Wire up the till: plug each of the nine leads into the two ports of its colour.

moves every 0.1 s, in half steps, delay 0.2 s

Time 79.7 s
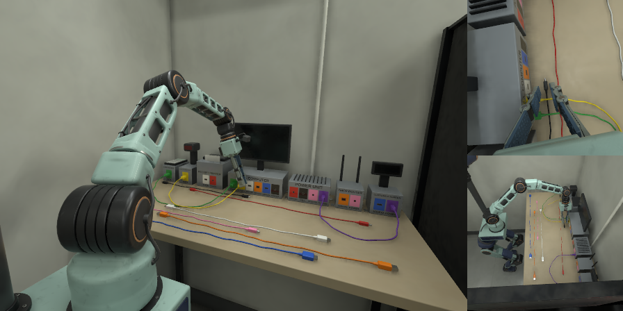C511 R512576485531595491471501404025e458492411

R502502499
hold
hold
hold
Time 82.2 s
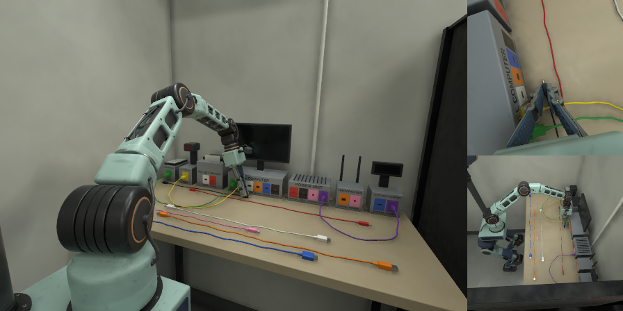C511 R514587485528595488460500408011e460498415

R527442487
R551452473
R577472461
R589488455
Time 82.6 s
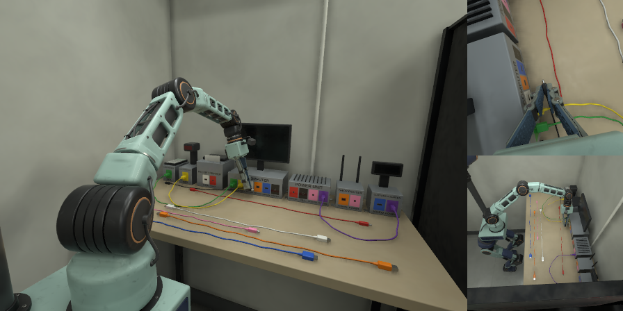C511 R518577483528595488460500408011e462495413

R589496455
R591498454499500498500
R591500454
R591502454
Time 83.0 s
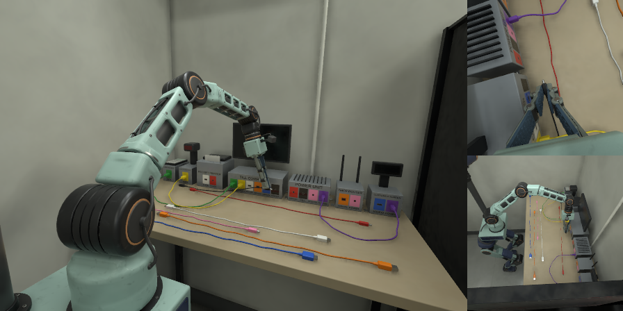C511 R538574473528595488460500408011e470492409

R591502454
R593500453
R589498455
R591498454
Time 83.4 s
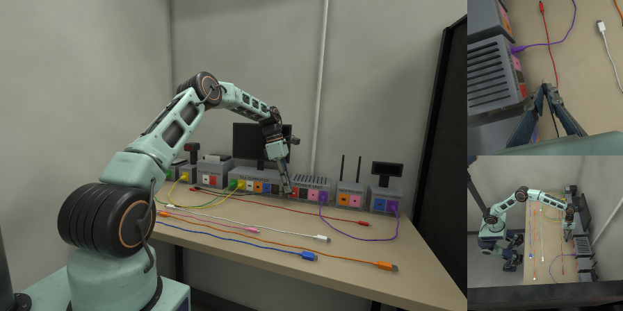C511 R558575463528595487460500408011e480493406

R590500456
R583500460
R570500466
R549500476
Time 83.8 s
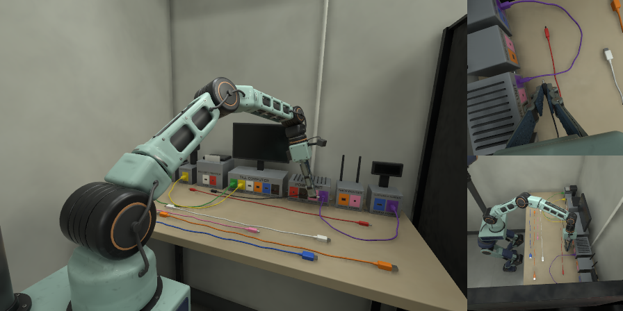C511 R577574453528595487460500408011e491496404

R531500485
R514500493
hold
hold
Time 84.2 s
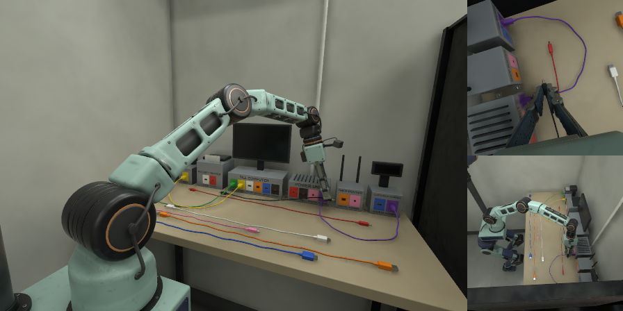C511 R587574448528595488460500408011e499500401

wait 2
B500496500
B500491500
B500484500
B500479500
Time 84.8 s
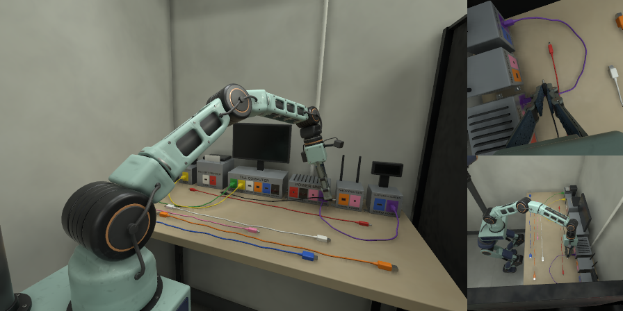C511 R587574448529595488460500408011e499500401

R500500500 B500474500
B500470500
B500467500
B500465500
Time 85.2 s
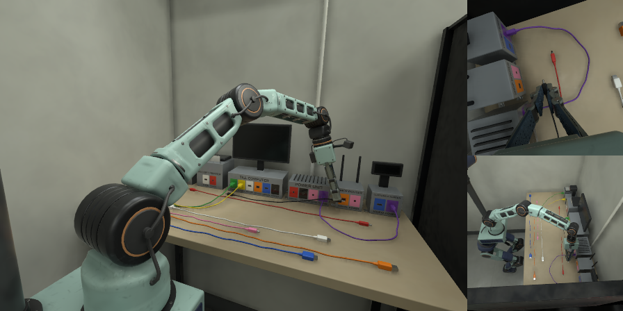C511 R595574445529595488460500408011e507500398

B500465500
B500465500
B500468500
B500472500
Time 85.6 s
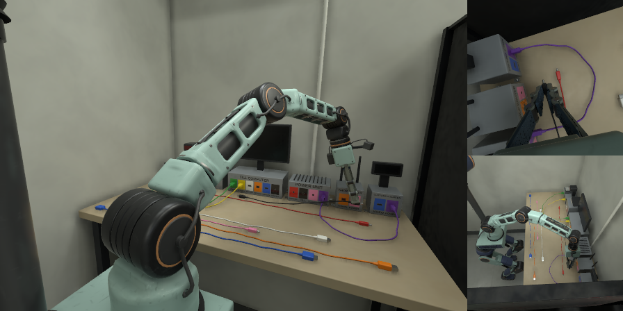C511 R609574439529595488460500408011e521500392

B500476500
B500481500
B500487500
B500493500
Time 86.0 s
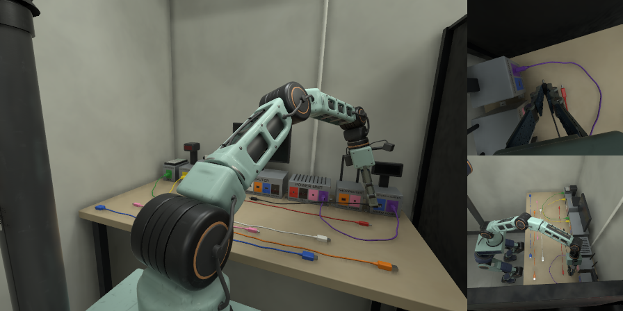C511 R621574434529595488460500408011e533500387

hold
hold
hold
hold
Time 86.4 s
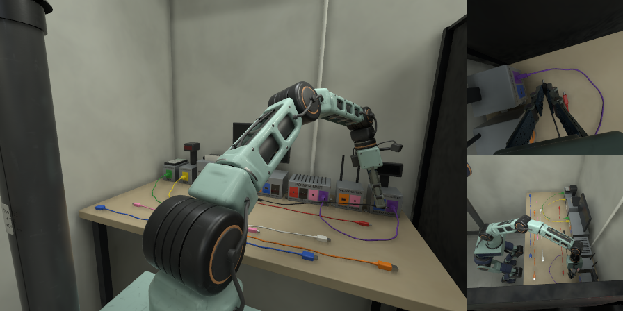C511 R624574433529595488460500408011e536500386

R490498503500496500500
R475496508500490500500
R456490515500478500500
R442488517500468500500
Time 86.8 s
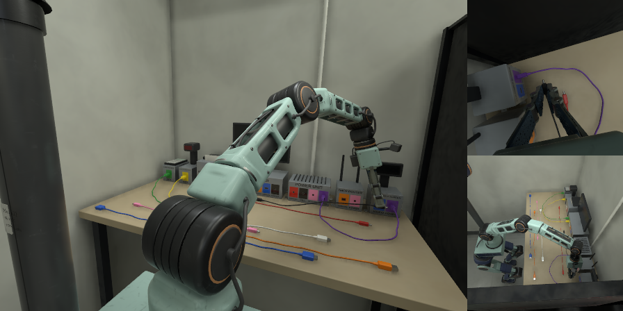C511 R623574433529595488461500408011e535499386

R434486519500460500500
R433488522498452501500
R435490522499450503500
R439492521501448502500
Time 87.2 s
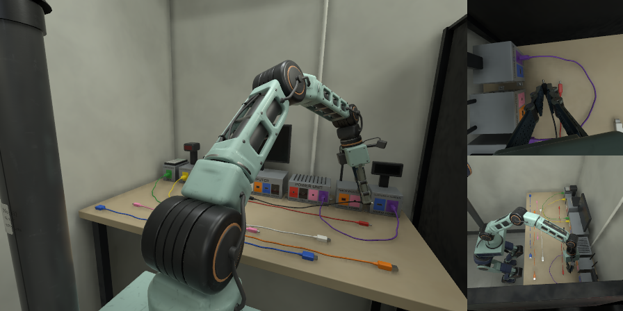C511 R612572437531595495483500402011e525488383

R444494518500450500500
R445496520498450501500
R444498523499448503500
R448498521499450503500
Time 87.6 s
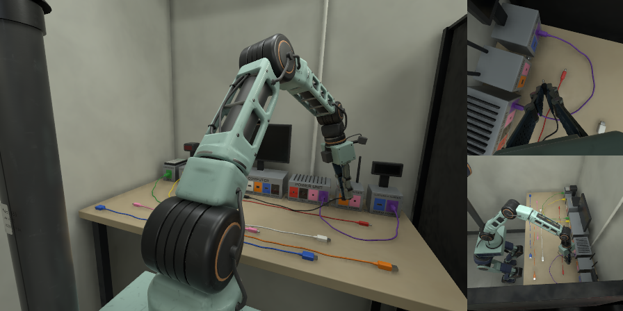C511 R598570441531595507521500402011e518478375

R446500522501450502500
R444500523501450502500
R442500523500448500500
R442502526498450501500
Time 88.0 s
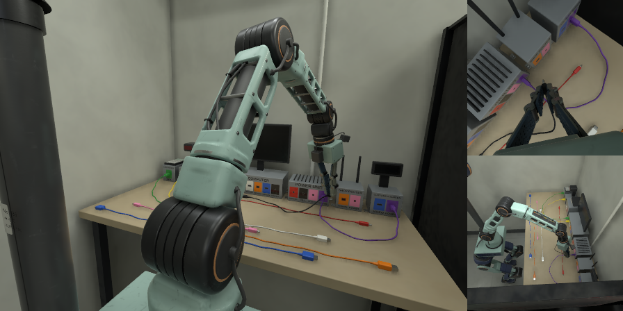C511 R587570446526595517556500417011e516473369

R441510533498450501500
R444522536501454502500
R463536538501464502500
R481540538501476502500
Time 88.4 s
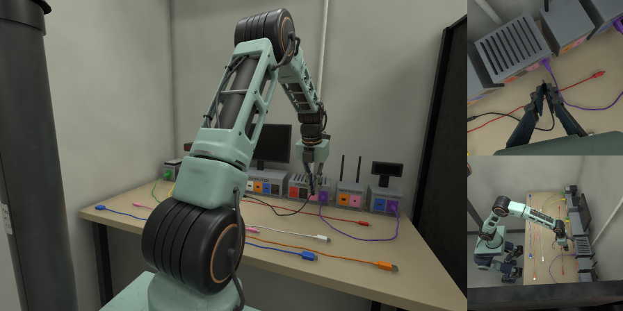C511 R574570452518595525583499445011e516471366

R495530536
R503512525500498500500
R503502512
hold
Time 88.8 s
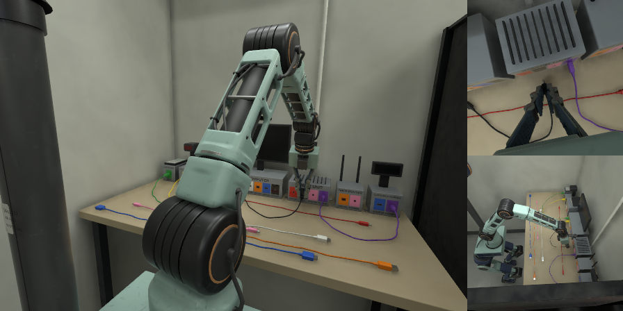C511 R568578460512595528592500461011e520475370

R500500500502500499500
hold
hold
R503500505
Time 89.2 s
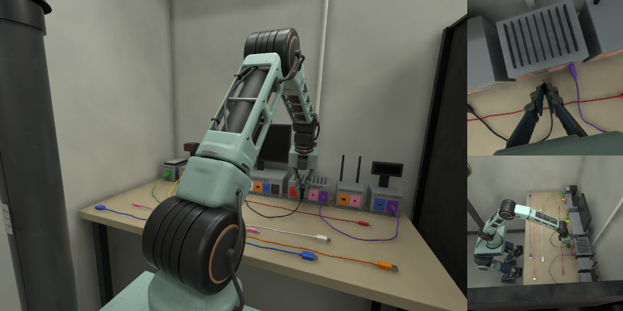C511 R569578462512595529592500462011e520476371

R505500511
R509502518
R509500522
R509500522
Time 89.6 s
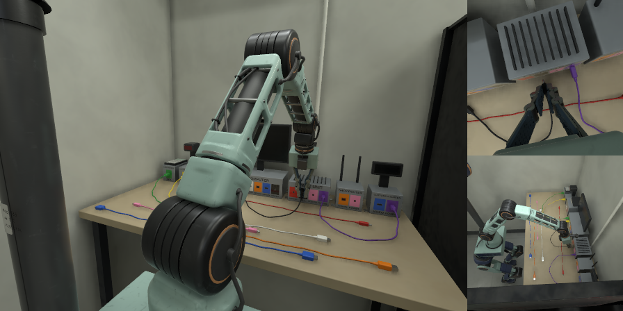C511 R569578463512595529592500462011e521477372

R506500517
R507498519
R509498522504500498500
R510498524507500497500
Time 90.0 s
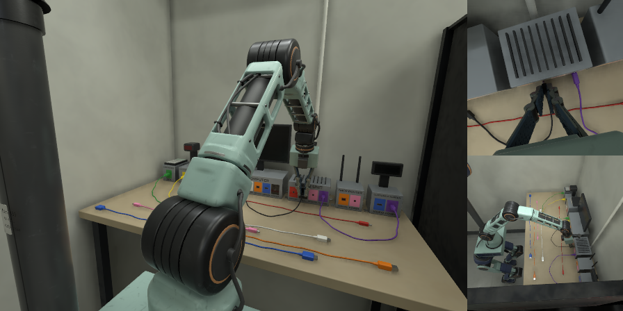C511 R571578466511595528592500462011e522480375

R510498524
R510496524507500497500
hold
hold
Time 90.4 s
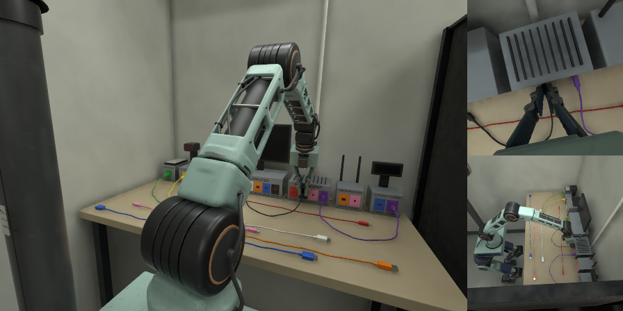C511 R571578468512595528592500462011e523481377

R505498515505500497500
R503498505
R500500500504500498500
R499500498
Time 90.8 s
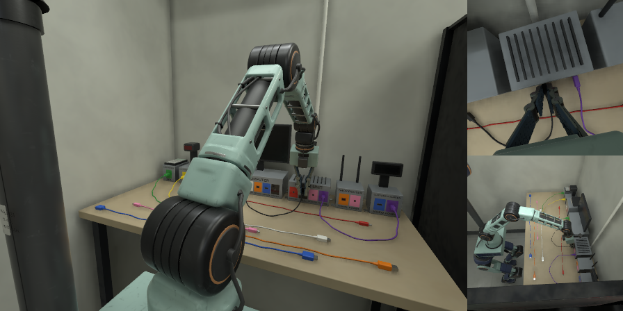C511 R571578468512595527592500462011e523481377

R499500498
hold
hold
R499500498498500501510
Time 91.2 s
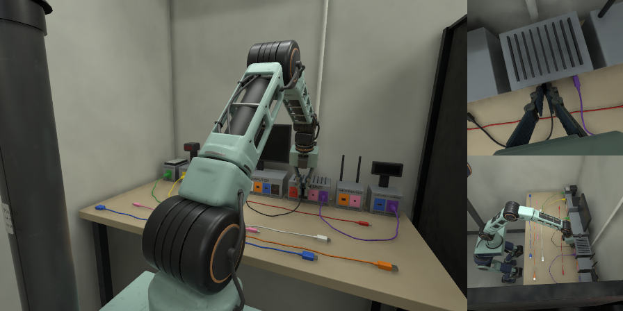C511 R571578468512595529592500462011e522480376

R499500498498500501508
hold
hold
hold
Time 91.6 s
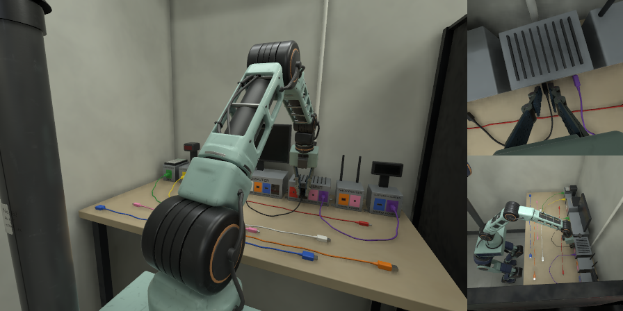C511 R571578467512595528592500462019e522480376

hold
R500488496
R493474490
R473456482500496500500
R449450478500490500500
R421462483500480500500
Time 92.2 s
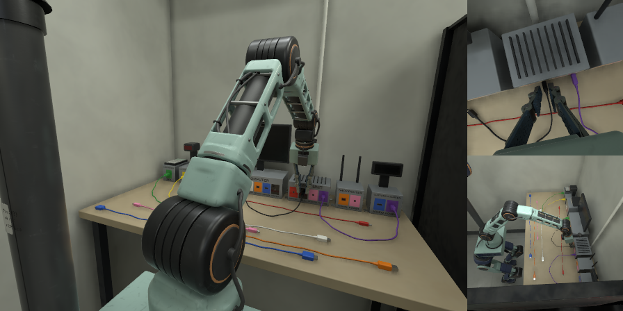C511 R570575466512595528592500462019e521479374

R395486495500470500500
R388502512500466500500
R392504525498464501500
R397504539498462501500
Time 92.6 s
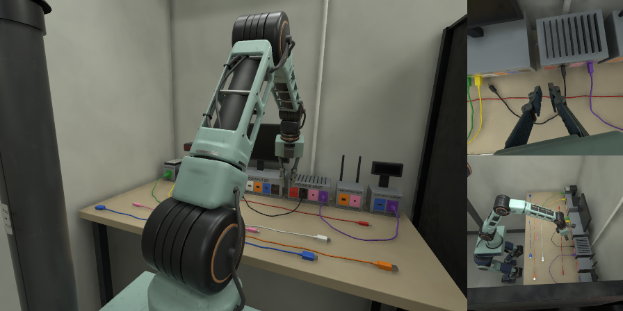C511 R551568463507595530598499478019e514471367

R399506549500462500500
R405514552500464500500
R408524553500466500500
R425528547500474500500
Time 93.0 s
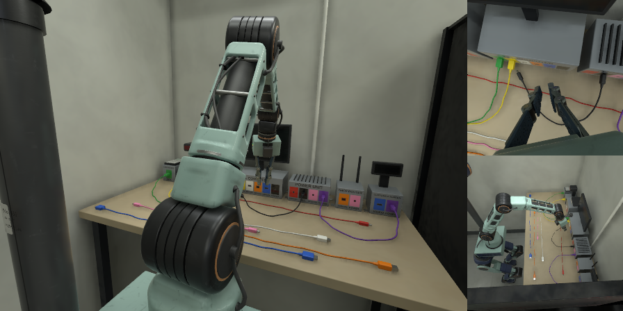C511 R529569472499595531600499506019e511471369

R441526540500482500500
R462522527500490500500
R477516516503494501500
R490506507503498501500
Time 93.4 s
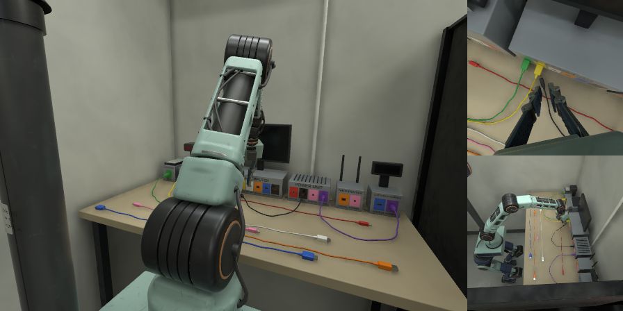C511 R514575482494595529597498524019e509477378

hold
hold
hold
R501510502500500500503
R502522504
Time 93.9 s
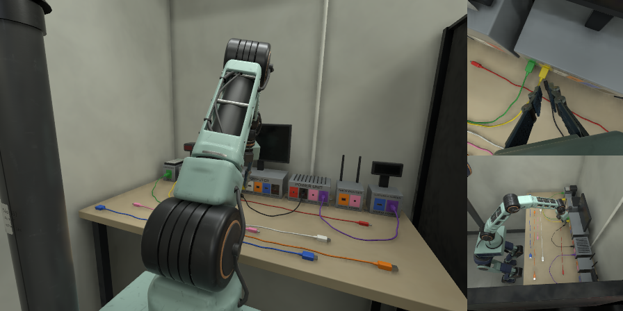C511 R512577483494595530597498525019e509479380

R503534505
R503538507500498500500
R502538508
R500536504
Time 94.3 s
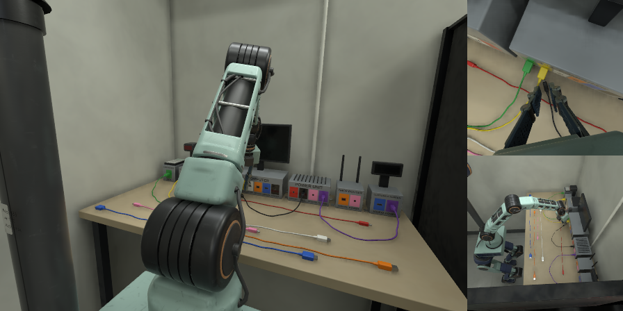C511 R512582484493595530597499525022e509480382

R500534504
R502530504
hold
hold
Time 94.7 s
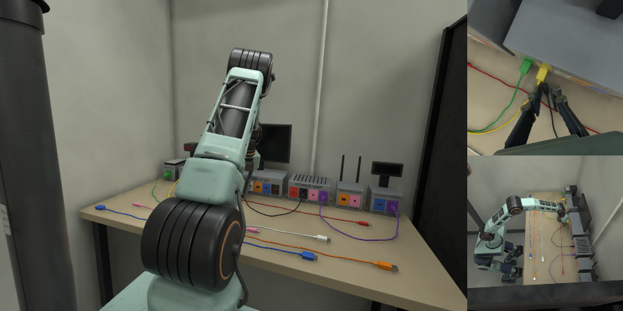C511 R512585485493595531596499526021e510482384

hold
hold
R498504501500500500478
hold
hold
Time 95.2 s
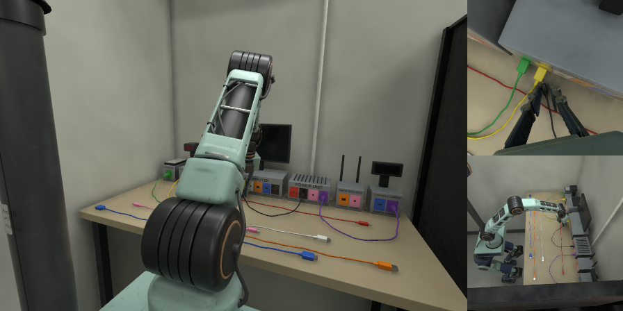C511 R512588485493595530597499526022e510483385

hold
hold
hold
hold
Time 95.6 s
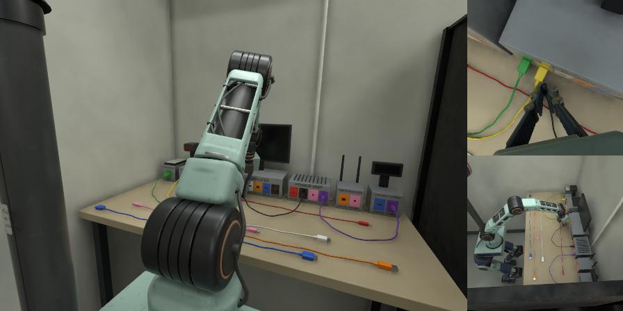C511 R512588485493595530596499526011e510483385

hold
R499488498
R498474492500502500500
R499448480500510500500
R506432471500518500500
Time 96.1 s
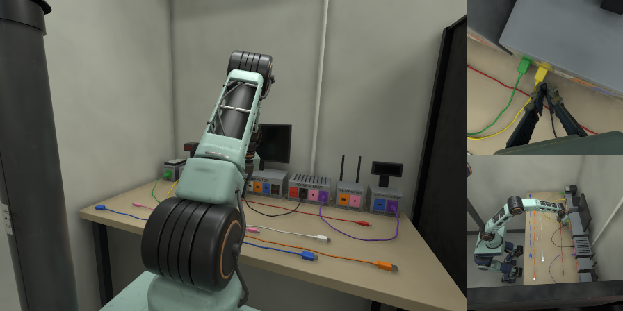C511 R512587485493595530597499526011e510483385

R529440464500530500500
R558460459498542501500
R573478458499548503500
R577488461500548500500
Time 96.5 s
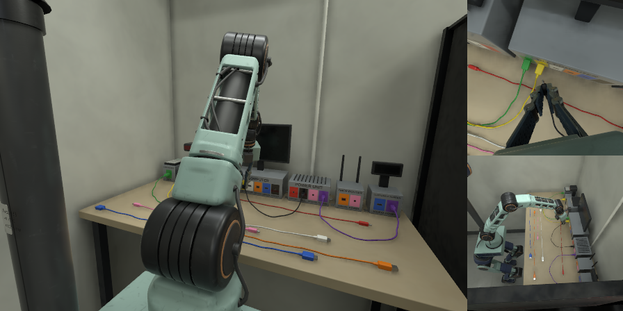C511 R514575479498595531599498513011e507475376

R578500464500546500500
R575510472500542500500
R564528489500530500500
R546540509499518498500
